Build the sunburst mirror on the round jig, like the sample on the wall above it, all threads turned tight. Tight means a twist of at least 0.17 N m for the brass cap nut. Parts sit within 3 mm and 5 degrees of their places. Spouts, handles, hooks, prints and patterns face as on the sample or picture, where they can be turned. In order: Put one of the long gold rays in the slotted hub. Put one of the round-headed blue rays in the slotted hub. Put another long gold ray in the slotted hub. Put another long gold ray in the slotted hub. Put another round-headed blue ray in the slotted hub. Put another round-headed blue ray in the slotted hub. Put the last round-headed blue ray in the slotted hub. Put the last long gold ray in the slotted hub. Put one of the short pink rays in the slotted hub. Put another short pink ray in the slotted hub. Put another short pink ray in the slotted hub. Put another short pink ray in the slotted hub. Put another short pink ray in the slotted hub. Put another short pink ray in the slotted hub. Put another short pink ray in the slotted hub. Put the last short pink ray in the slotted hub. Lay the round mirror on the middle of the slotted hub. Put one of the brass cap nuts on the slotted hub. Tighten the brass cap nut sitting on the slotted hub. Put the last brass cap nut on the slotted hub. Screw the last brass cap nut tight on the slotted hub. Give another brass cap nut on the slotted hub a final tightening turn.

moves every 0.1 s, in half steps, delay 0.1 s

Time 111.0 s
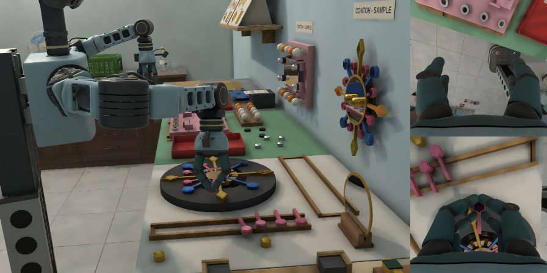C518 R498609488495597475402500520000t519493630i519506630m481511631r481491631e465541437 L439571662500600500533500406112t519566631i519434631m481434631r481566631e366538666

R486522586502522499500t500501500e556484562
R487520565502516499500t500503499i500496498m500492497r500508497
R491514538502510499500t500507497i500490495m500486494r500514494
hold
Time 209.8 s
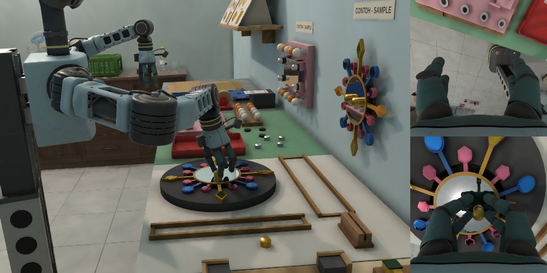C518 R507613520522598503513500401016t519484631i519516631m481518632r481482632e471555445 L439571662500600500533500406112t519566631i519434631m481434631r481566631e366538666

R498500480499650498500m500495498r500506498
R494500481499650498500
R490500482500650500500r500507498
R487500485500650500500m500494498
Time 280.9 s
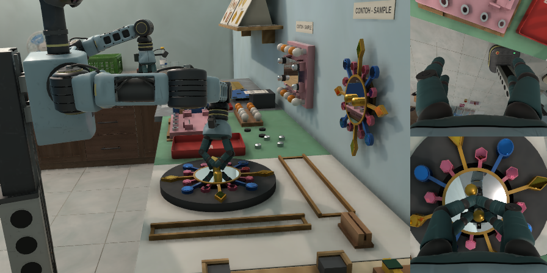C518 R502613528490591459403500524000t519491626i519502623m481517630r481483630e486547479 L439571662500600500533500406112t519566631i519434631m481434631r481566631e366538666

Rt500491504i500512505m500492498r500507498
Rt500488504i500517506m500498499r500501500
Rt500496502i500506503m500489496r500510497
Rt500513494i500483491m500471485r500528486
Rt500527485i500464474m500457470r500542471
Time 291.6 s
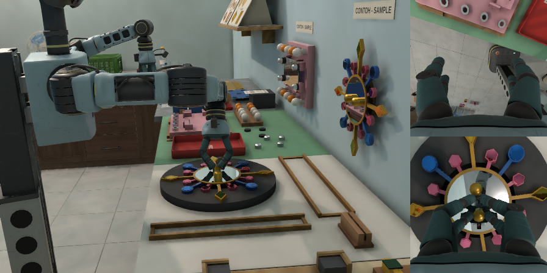C518 R503613528497590457400500507012t519485630i519513629m481518630r481483631e486546479 L439571662500600500533500406112t519566631i519434631m481434631r481566631e366538666

R497498497t500522488i500469480m500464479r500537478
R497498497502510499500t500526484i500464472m500457469r500543468
R497498497502520499500t500517489i500476481m500460473r500540472
R495498497502536499500t500511494i500484489m500467481r500533480
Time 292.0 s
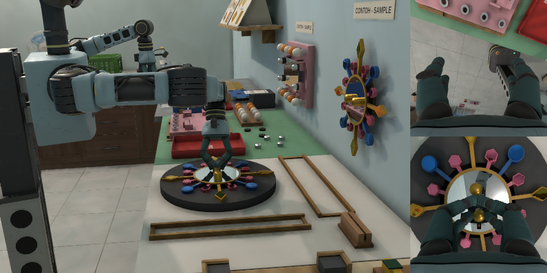C518 R503613528495591458401500512000t519493626i519503624m481516630r481485630e486546479 L439571662500600500533500406112t519566631i519434631m481434631r481566631e366538666

R493496498500548500500t500505497i500492495m500475487r500525487
R492498501500562500500t500498500i500501500m500484493r500517493
R492498501500572500500t500492503i500510504m500493498r500507498
R492498501500580500500t500490504i500514505m500497499r500503499e501502496
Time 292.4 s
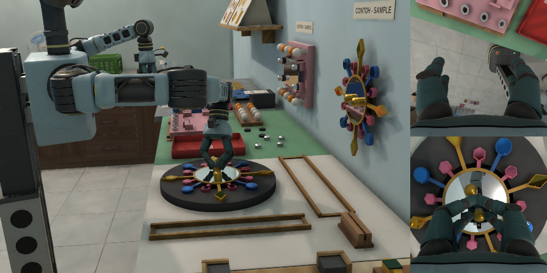C518 R502613529485590460407500536000t519491626i519504625m481518630r481484630e486547479 L439571662500600500533500406112t519566631i519434631m481434631r481566631e366538666

R492498501500582500500e499502490
R492498501500576500500t500507497i500491495m500479491r500521491e498502486
R494498500502566499500t500522488i500470481m500463478r500537478e496508480
R494498502502552499500t500529482i500461470m500456467r500544467
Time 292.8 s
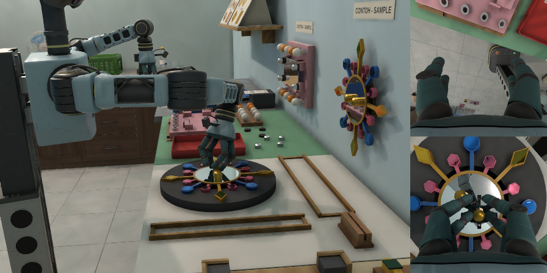C518 R500613529469590471432501573007t519487628i519510627m481517631r481484630e486548476 L439571662500600500533500406112t519566631i519434631m481434631r481566631e366538666

R496498501500540500500t500520488i500472479m500457468r500543468
R496498501500526500500t500513493i500481487m500462475r500537476
Rt500507496i500489493m500469482r500530483
Rt500502499i500497498m500477489r500522490
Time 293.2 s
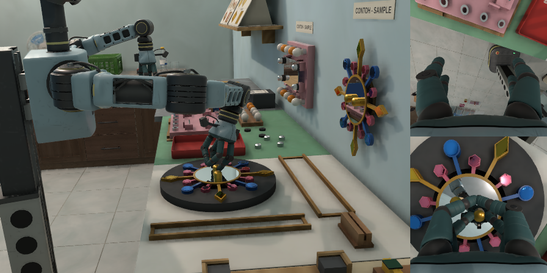C518 R500613530463590478449500586000t519493626i519502623m481517630r481485630e485549475 L439571662500600500533500406112t519566631i519434631m481434631r481566631e365537666

R497498499t500495502i500506503m500486495r500513495
Rt500490505i500515506m500496499r500503500
Rt500490505i500515506m500497499r500502500
Rt500500501i500501501m500487495r500513496
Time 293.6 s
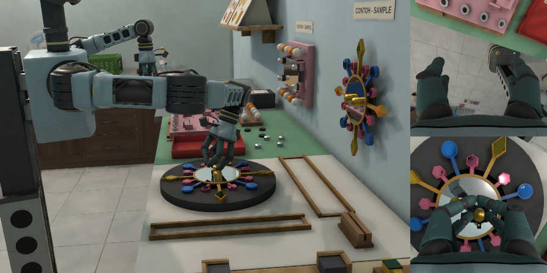C518 R500613530463591479450500587008t519486629i519510627m481518631r481484631e485549475 L439571662500600500533500406112t519566631i519434631m481434631r481566631e365537666

Rt500517491i500477487m500469483r500531483
Rt500529482i500461471m500456468r500544467
Rt500524485i500468475
Rt500517489i500476481m500458470r500541470
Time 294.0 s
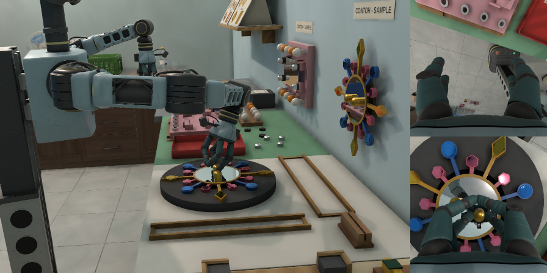C518 R500613530463591479450500587000t519493625i519502623m481517631r481485630e485549475 L439571662500600500533500406112t519566631i519434631m481434631r481566631e365537666

Rt500506496i500489493m500470483r500529483
Rt500488504i500512505m500493497r500506497
Rt500478506i500526508m500507501r500491501
Ri500527508m500508501r500490501
Rt500487503i500519505m500509501r500490501
Rt500497500m500505500r500494500
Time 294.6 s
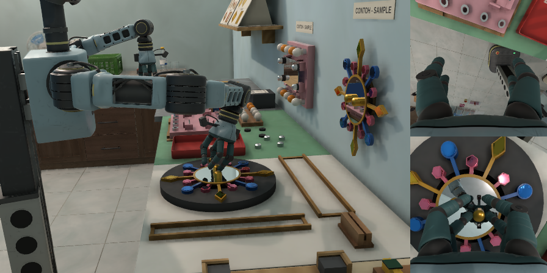C518 R500613530463591479450500587034t519473631i519523630m481522631r481478631e485549475 L439571662500600500533500406112t519566631i519434631m481434631r481566631e365537666

Ri500502500m500502500r500498500
R499498498500496500500t500502500i500499500
R499496496500484500500m500499500r500501500
R501492496500468500500
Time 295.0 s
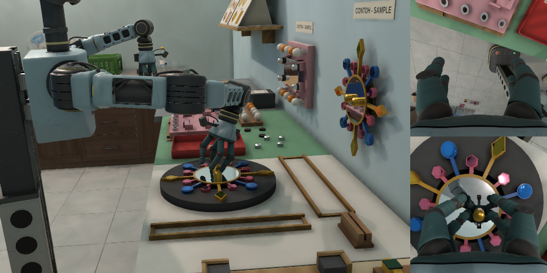C518 R500613530463590478449500586038t519473631i519527631m481526631r481474631e485548475 L439571662500600500533500406112t519566631i519434631m481434631r481566631e365537666

R500486494500450500500t500501500i500499500
R502480493500432500500i500499500
R504474492500414500500t500501500
R506474492502402499500e502464514 Le500498500
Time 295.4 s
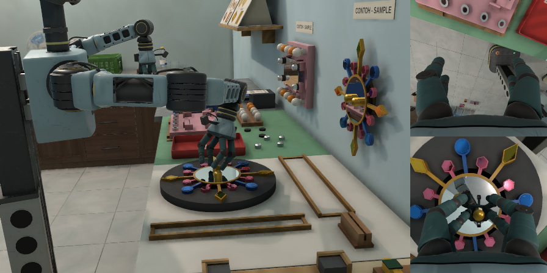C518 R500610529471591469427500568036t519474631i519526631m481525631r481475631e486547477 L439571662500600500533500406112t519566631i519434631m481434631r481566631e365537666

R507482483506394498500t500501500i500499500e498456494
R508492472511392496500
R510498459516390497500
R512500452515390500500
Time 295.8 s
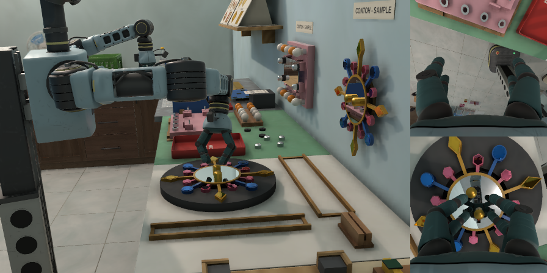C518 R502608526494592462401500514035t519475631i519525631m481525631r481475631e485541473 L439571663500600500533500406112t519566631i519434631m481434631r481566631e365537666

R511500448504390499500
R510498453493390498500
R507498464487390494500
R507498477487390492500
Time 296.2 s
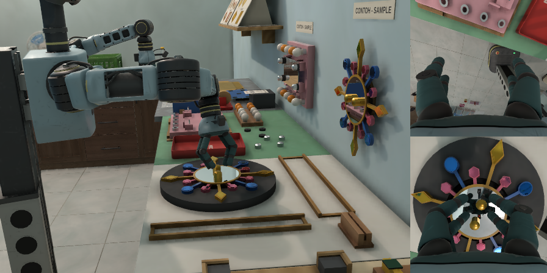C518 R505608519518593468412501453034t519475631i519525631m481525631r481475631e481539462 L439571662500600500533500406112t519566631i519434631m481434631r481566631e365537666

R505508490491392492500
R504516499496394495500
R501520504499402498500
R499522504500414500500
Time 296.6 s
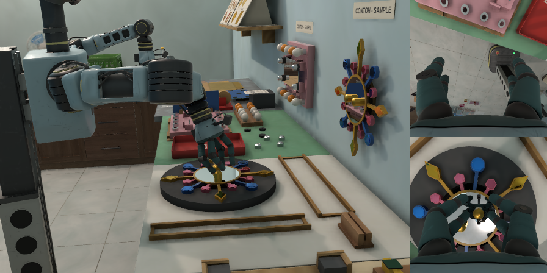C518 R507609517538591481456500410034t519475631i519525631m481525631r481475631e477540453 L439571662500600500533500406112t519566631i519434631m481434631r481566631e365537666

R499518504500434500500
R499514503500452500500
R499508503500472500500
hold
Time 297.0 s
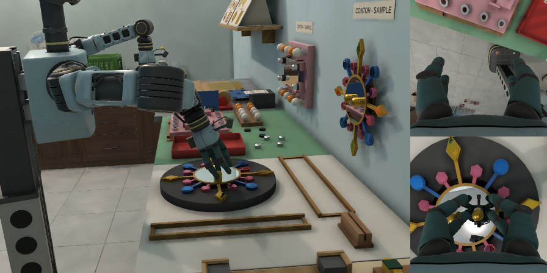C518 R507612519542591496492500400034t519475631i519525631m481525631r481475631e474541447 L439571662500600500533500406112t519566631i519434631m481434631r481566631e365537666

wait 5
R499498498
hold
hold
R497498499502516499500t500505500i500496500m500494500r500505500
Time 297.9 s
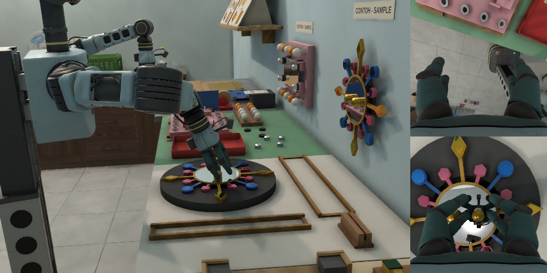C518 R507613519542591498495500400034t519475631i519525631m481525631r481475631e474541447 L439571662500600500533500406112t519566631i519434631m481434631r481566631e365537666

R497498497502536499500
R496500495500564500500t500505500i500496500r500505500e529494543
R498500492500586500500t500504500i500496500m500496500r500505500
R495500491500610500500t500501500i500498500m500499500r500501500
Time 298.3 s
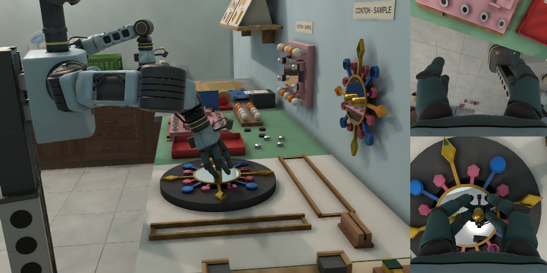C518 R507613518540591486466500406025t519480631i519521631m481519631r481480631e477541453 L439571662500600500533500406112t519566631i519434631m481434631r481566631e365537666

R493498490500628500500t500504499i500495499m500494498r500505499
R489498491500640500500t500507498i500490497m500488496r500510497
R485498492498644501500t500511496i500485495m500482493r500516494e526514561
R486498496498634501500t500499501i500500501m500499500r500501500e518512549 Le502492499
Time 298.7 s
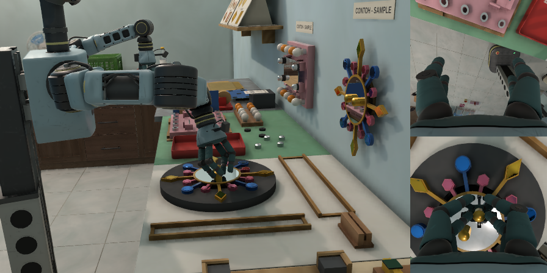C518 R505613516519591463411500455009t519487629i519513629m481518631r481482631e482543463 L439571662500600500533500406112t519566631i519434631m481434631r481566631e365537666

R487498498498618501500e511512534
R489498499500594500500i500508503e509512520
R492498501500572500500r500501500
R495500497500544500500
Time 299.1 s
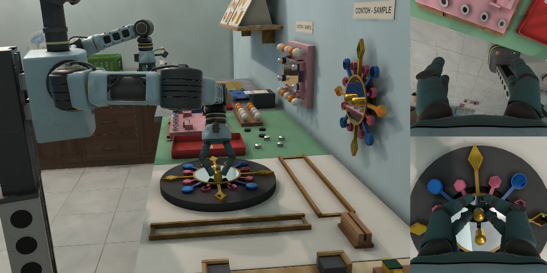C518 R503612516495591458401500513017t519483631i519517631m481519632r481481631e484545467 L439571662500600500533500406112t519566631i519434631m481434631r481566631e365537666

R497500497m500498499
hold
Rm500498499r500502500
Rm500498499
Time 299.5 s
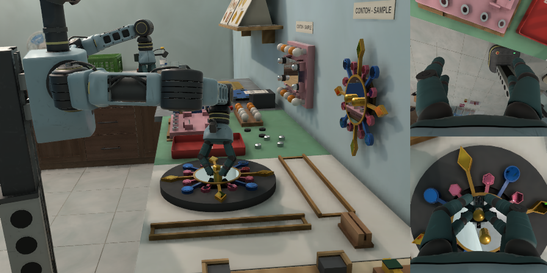C518 R503613516491591459402500522018t519483631i519517631m481519631r481482631e484545467 L439571662500600500533500406112t519566631i519434631m481434631r481566631e365537666

hold
Rt500504499i500497499m500495499r500505499
Rt500511496i500486495m500485495r500516494
Rt500518492i500475488m500473488r500527487
Rt500519490i500472485m500469483r500531483
R497498499500506500500t500493503i500508504m500498500r500501500
R496498499500516500500m500498500r500501500
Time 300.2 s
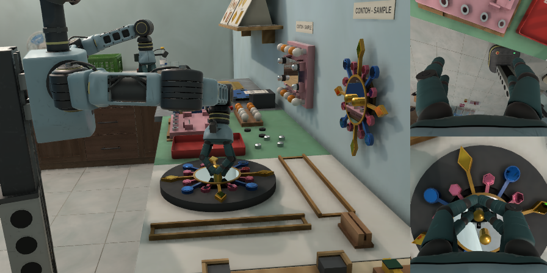C518 R503613516491591459402500522000t519494627i519505626m481517631r481484631e484545467 L439571662500600500533500406112t519566631i519434631m481434631r481566631e365537666

R496498499500532500500t500491504m500497501
R494500500500548500500t500496502m500496500r500503500
R494500500500554500500m500495499r500504499
R494500500500548500500m500494498r500505499
